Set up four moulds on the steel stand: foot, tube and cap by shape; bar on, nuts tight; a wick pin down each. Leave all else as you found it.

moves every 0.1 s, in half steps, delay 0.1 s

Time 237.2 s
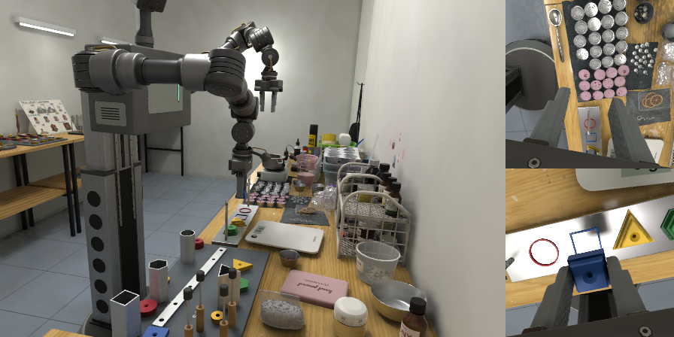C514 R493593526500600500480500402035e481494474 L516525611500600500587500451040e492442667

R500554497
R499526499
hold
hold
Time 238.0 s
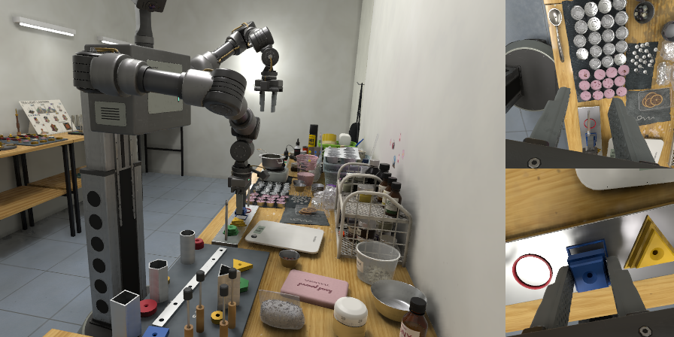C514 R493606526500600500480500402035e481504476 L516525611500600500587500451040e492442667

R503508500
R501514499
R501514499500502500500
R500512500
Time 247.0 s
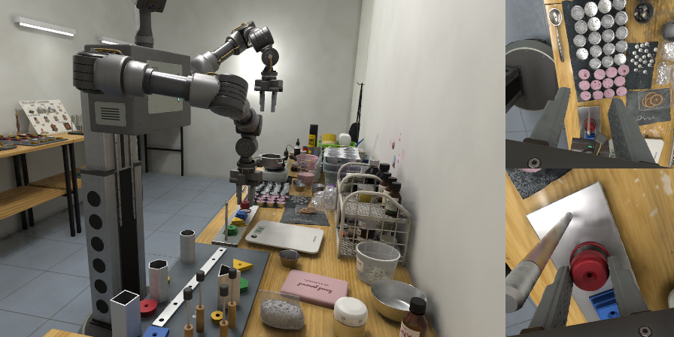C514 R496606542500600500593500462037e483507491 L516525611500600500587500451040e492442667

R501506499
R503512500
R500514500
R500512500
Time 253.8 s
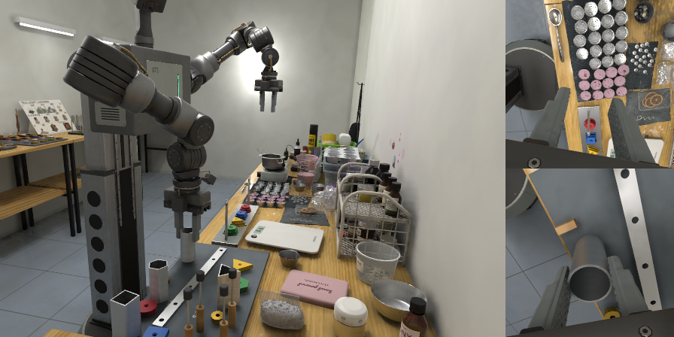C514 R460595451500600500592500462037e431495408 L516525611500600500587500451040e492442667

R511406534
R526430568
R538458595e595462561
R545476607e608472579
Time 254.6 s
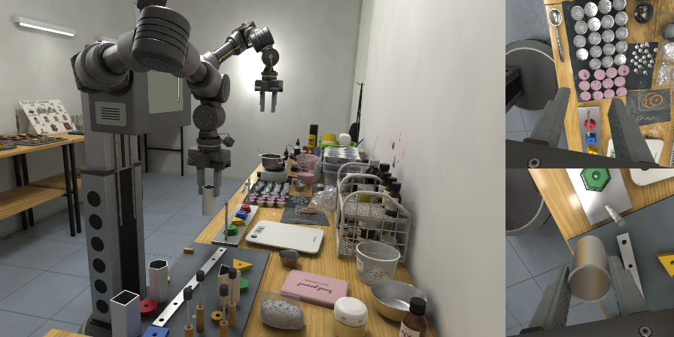C514 R473575482500600500592500462037e460479433 L516525611500600500587500451040e492442667

R544502612e572502597
R544504612e565506605
R543508610e557510602
R544510609e548512602
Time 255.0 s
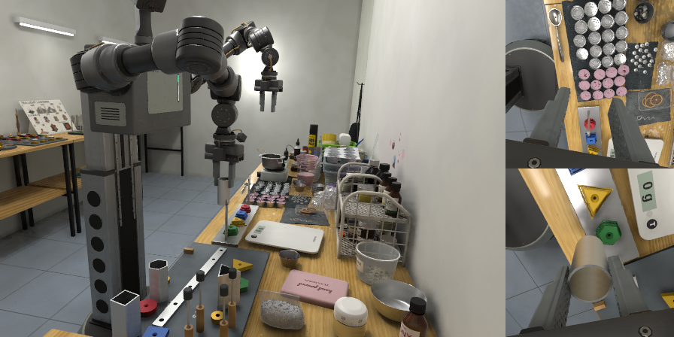C514 R481575502500600500592500462037e471479449 L516525611500600500587500451040e492442667

R544514609
R544516609
R543524607
R541534603
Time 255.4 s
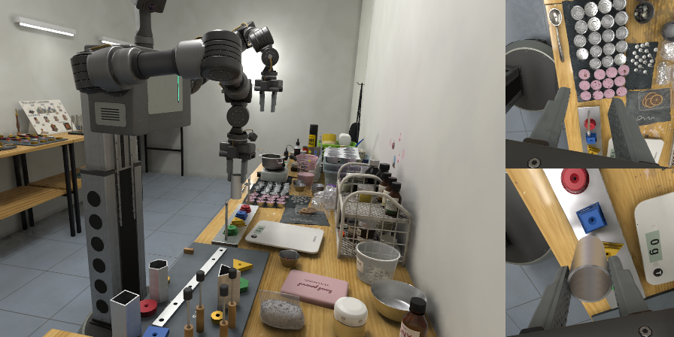C514 R491579527499600500592500462037e481484476 L516525611500600500587500451040e491442667

R533544583
R520550551
R509542520
R503522503
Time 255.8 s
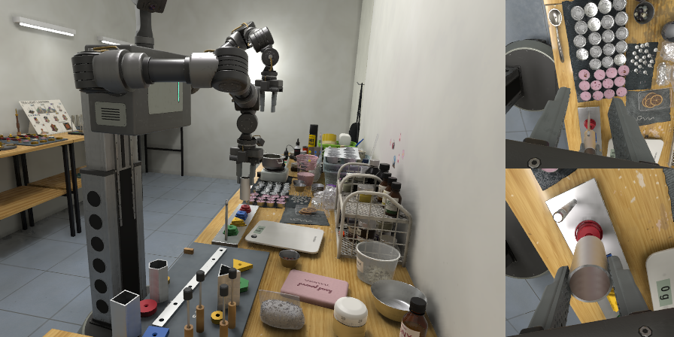C514 R496586541499600499592500462037e483490488 L516525611500600500587500451040e491442667

R500506497
hold
hold
R501506501
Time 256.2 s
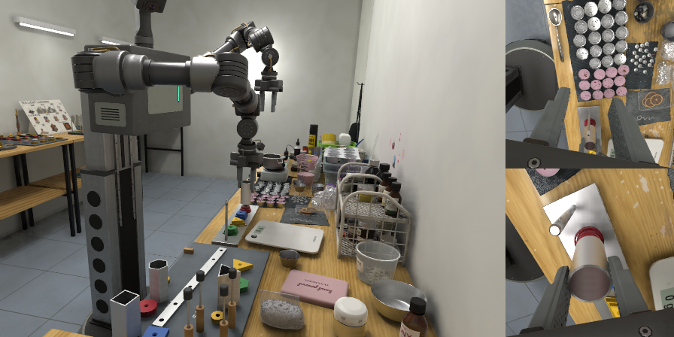C514 R496589542500600500592500462037e483493489 L516525611500600500587500451040e491442667

R501512501
R500516500
R499514501
R499516501
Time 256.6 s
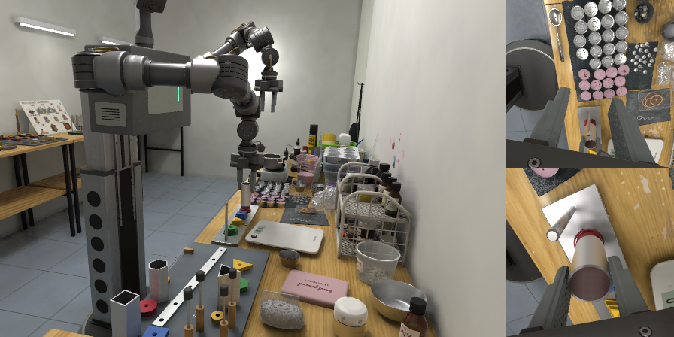C514 R497592542500600500592500462037e483495490 L516525611500600500587500451040e491442667

R500518500
hold
hold
hold
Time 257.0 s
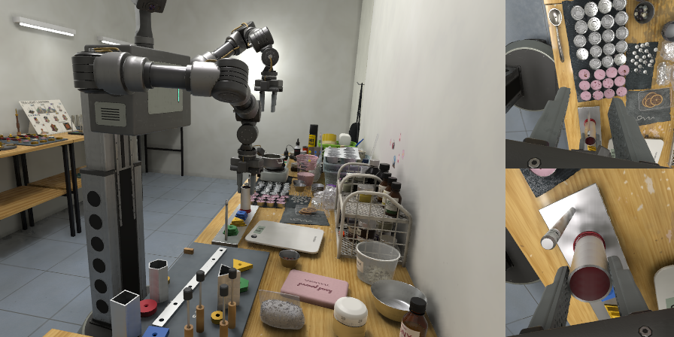C514 R496594542500600500592500462037e483496490 L516525611500600500587500451040e491442667

R500500500500500500512
hold
hold
hold
hold
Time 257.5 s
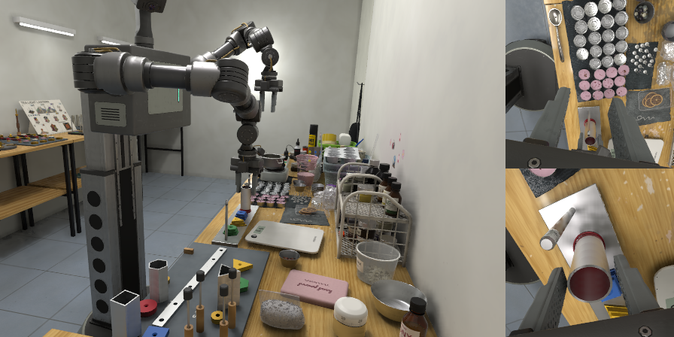C514 R497594542500600500592500462049e483496490 L516525611500600500587500451040e491442667

hold
R499488499
R499466499
R496442487
R487428465
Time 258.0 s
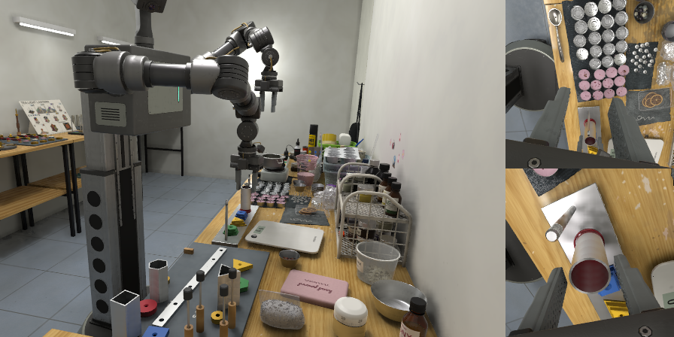C514 R496590542500600500592500462049e483494490 L516525611500600500587500451040e491442667

R479434434
R472454407e483454407
R466472390
R463484384500502500500
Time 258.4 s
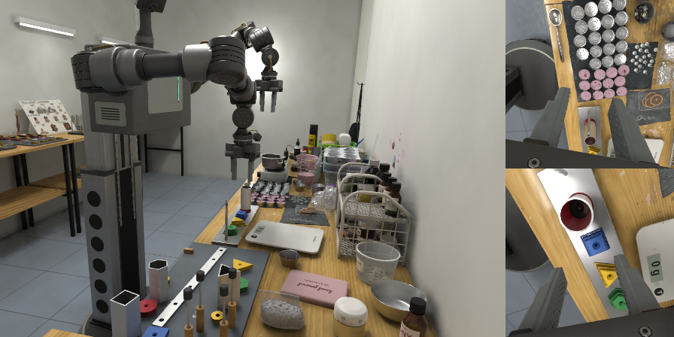C514 R491578525500600500592500462049e480483471 L516525611500600500587500451040e492442667

R462488386
R462490386
R462492386
R463494384499502501500
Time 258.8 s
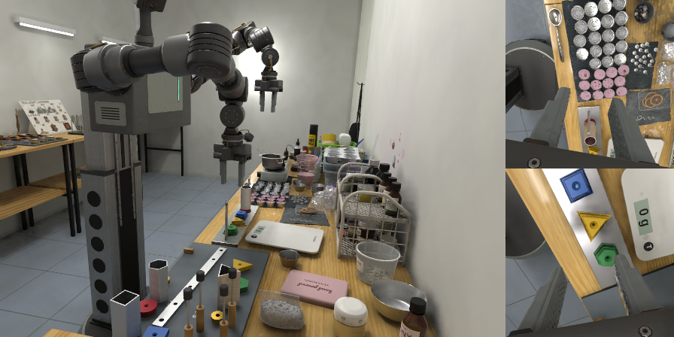C514 R484576504501600500592499461049e474481454 L516525611500600500587500451040e492442667

R463494384e432488401
R463496384e422490400
R462498386e415494404
R462498386e408498408
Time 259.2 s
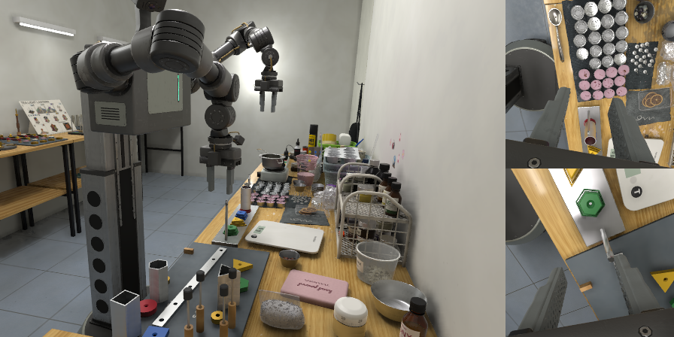C514 R477575481500600500592500460049e460479433 L516525611500600500587500451040e492442667

R463498384e404500418
R463502387499502501500e399504422
R463502387e397506431
R463502384e395506441
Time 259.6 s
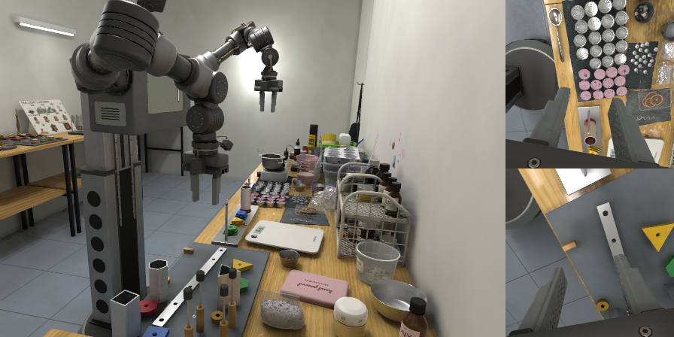C514 R469575455500600500592500460049e435480412 L516525611500600500587500451040e492442667

R463502384e395506449
R462504386500502500500e401510461
R464504386
R464508386
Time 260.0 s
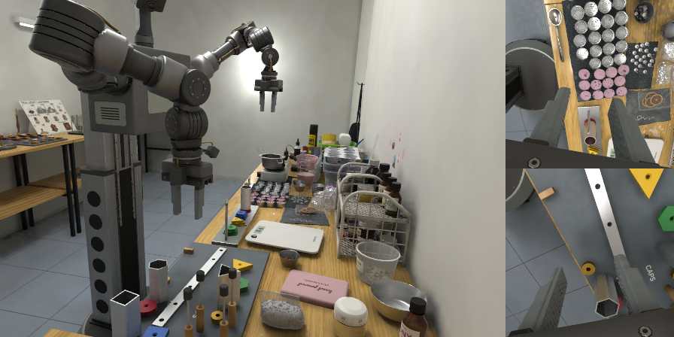C514 R462576434500600500591500459049e419481404 L516525611500600500587500451040e492442667

R464508386
R462510386
R462512386
R462514386497502500500
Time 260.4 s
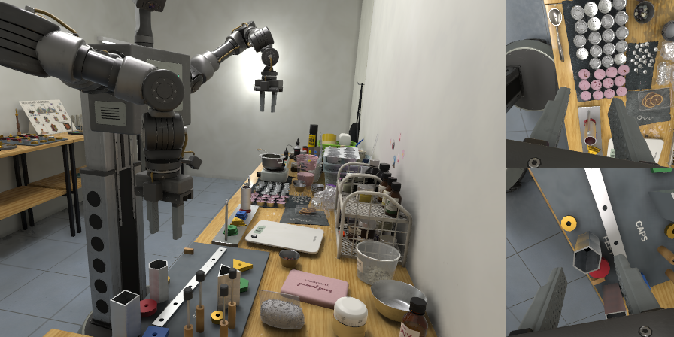C514 R455578411500600501591500459049e402485400 L516525611500600500587500451040e492442667

R464518386e466508497
R466524390
R472530404
R479538434
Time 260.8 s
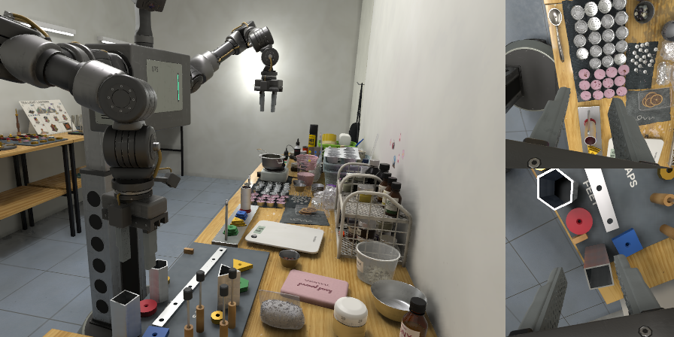C514 R447582388500600500591500458049e394487399 L516525611500600500587500451040e492442667

R489532463
R494518486
R500504497
hold
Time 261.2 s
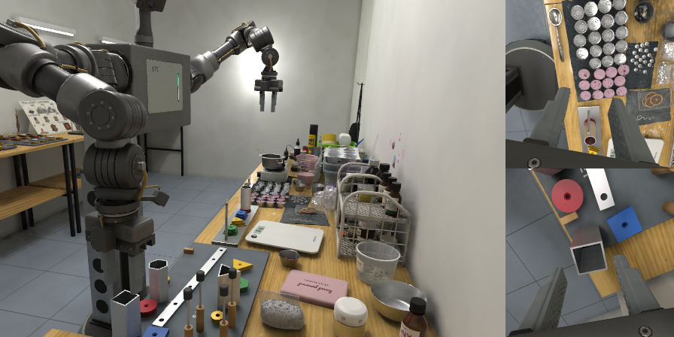C514 R445587381500600500591500458049e394490398 L516525611500600500587500451040e492442667

hold
R501500501500510500500
R501500501500518500500
R500500500500528500500
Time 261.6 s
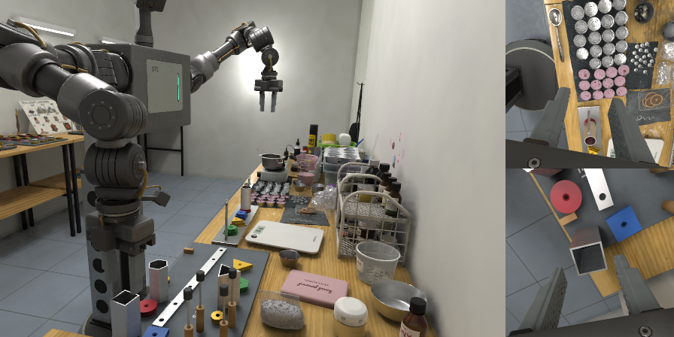C514 R445587381500600500589500454049e394490398 L516525611500600500587500451040e492442667

R500498500500536500500
R500498500500542500500
R501500501500542500500
R500500503500540500500
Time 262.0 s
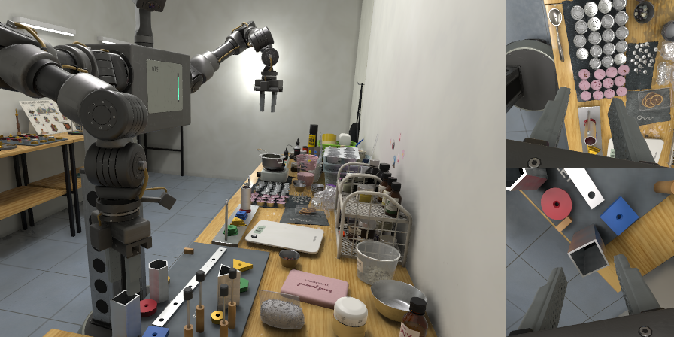C514 R445587381500600500572500431049e394490398 L516525611500600500587500451040e492442667

R501500501500540500500
R500500500500540500500
R500500500500540500500
R499500501501540499500
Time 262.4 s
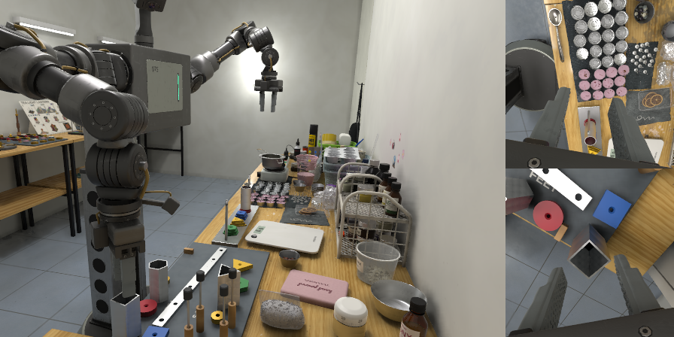C514 R446587382500600500550500413049e394491398 L516525611500600500587500451040e492442667

R499500501501542499500
R500500500500542500500
R500500500500540500500
R500502500500540500500e503496500 Le499500499
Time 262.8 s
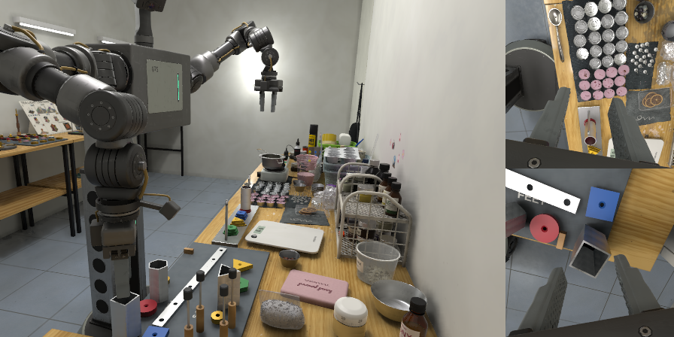C514 R445587382500600500523500403049e393492398 L516525611500600500587500451040e492442667

R500502500500540500500
R501502501500540500500
R499502501500542500500
R500502500500542500500
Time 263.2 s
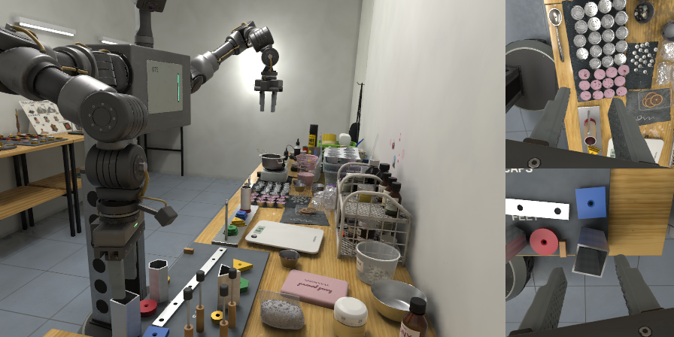C514 R446587382500600500498500400049e393492398 L516525611500600500587500451040e492442667

R500502500500540500500
R500506500500540500500
R499510501500538500500
R501526501500532500500
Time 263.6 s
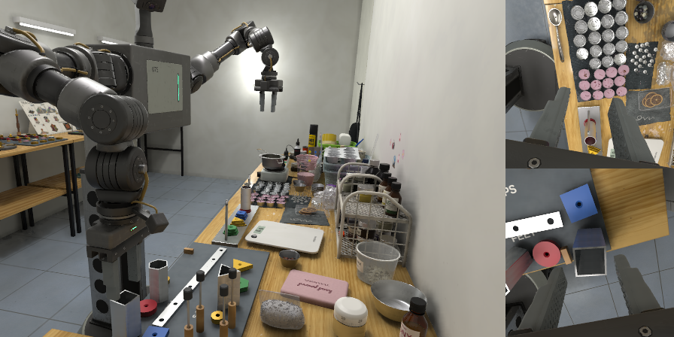C514 R445588382500600500470500405049e393493398 L516525611500600500587500451040e492442667

R500544500500520500500
R500548500500510500500
R500540500
R500522500
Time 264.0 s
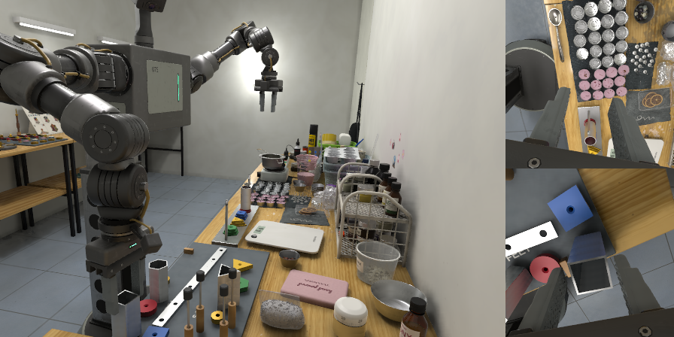C514 R446596382500600500457500409049e395496398 L516525611500600500587500451040e492442667

hold
hold
hold
hold
R500500500500500500460
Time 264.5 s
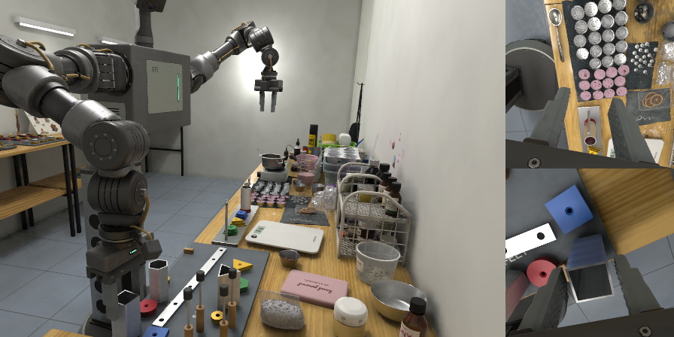C514 R446598382500600500458500409049e396497399 L516525611500600500587500451040e492442667

R500500500500500500460
R500500500500500500460
R500500500500500500460
R500500500500500500490
R500500500500500500490
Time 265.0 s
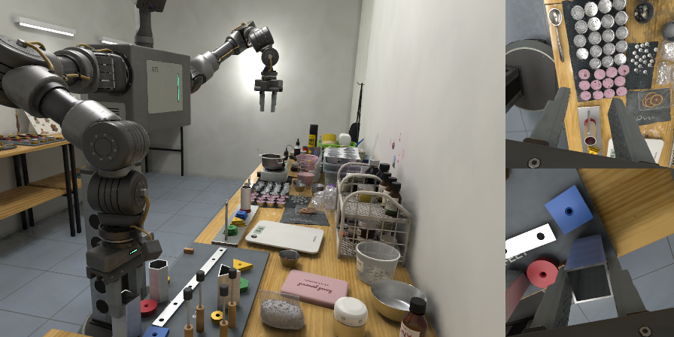C514 R446598382500600500458500409034e396497399 L516525611500600500587500451040e492442667

R500488500500500500490
R500466500
R499434501
R499408501
R506400520e480462500
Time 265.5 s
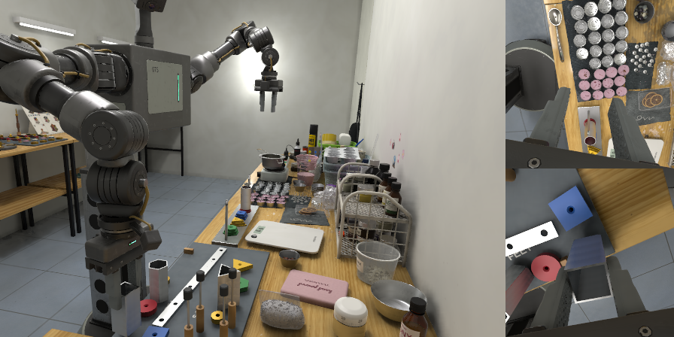C514 R446592382500600500458500409034e394495398 L516525611500600500587500451040e492442667

R517416551500498500500e493468501
R527438581500496500500e508476503
R533456598501494501500e520472503
R537466605e535470504
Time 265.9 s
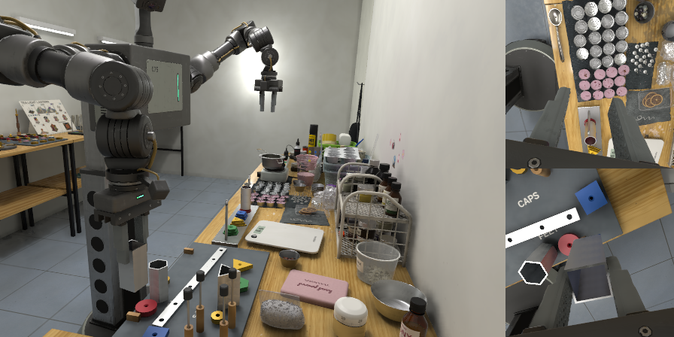C514 R448575391501600500459500409034e391488398 L516525611500600500587500451040e492441667

R536472609501496501500e545474506
R536476609501494501500e552472507
R536480609e564464513
R537482610500496500500e569462515
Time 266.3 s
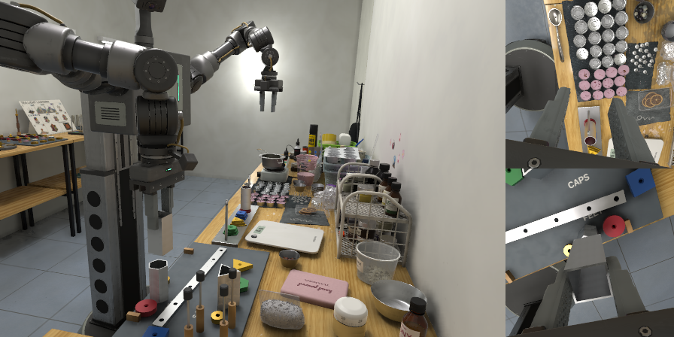C514 R455569412500600500462500408034e399483399 L516525611500600500587500451040e492441667

R537482610501494499500e575468521
R536484612
R536486612503494500500
R536486609
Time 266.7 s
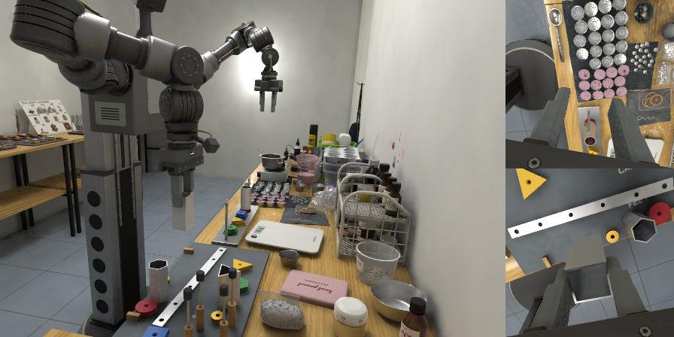C514 R463565434500600499465500406034e414476404 L516525611500600500587500451040e492442667

R536488609501494501500
R536488609e598476555
R537490610500494500500e598476561
R536490609e593480568
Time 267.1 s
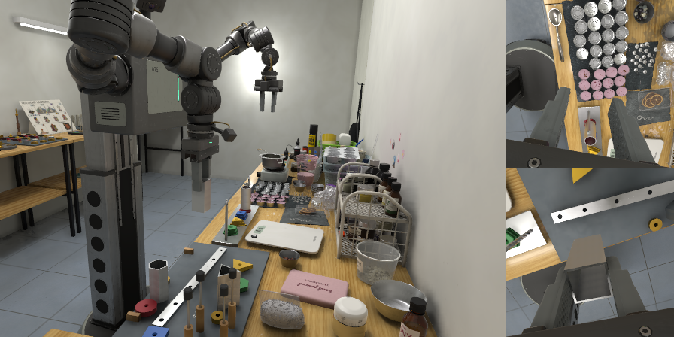C514 R470563456500600500468500405034e434472413 L516525611500600500587500451040e492442667

R536490609500494500500e591486573
R536492609e586488578
R536494609501494499500e581490583
R536496609e575492589
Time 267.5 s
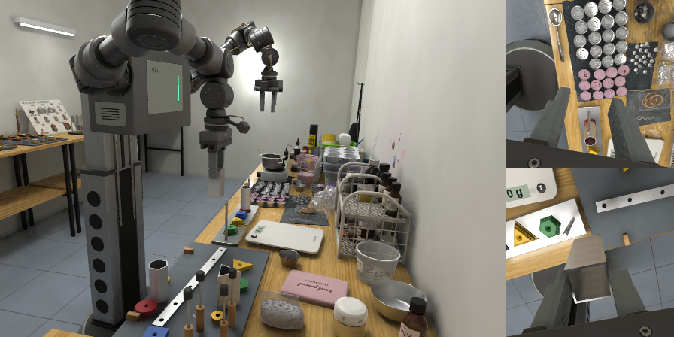C514 R477561478500600499471499404034e453469428 L516525611500600500587500451040e491442667

R536496609500494500500e569494592
R536498609e564498595
R536502609501496501500e557502596
R537506607501496499500
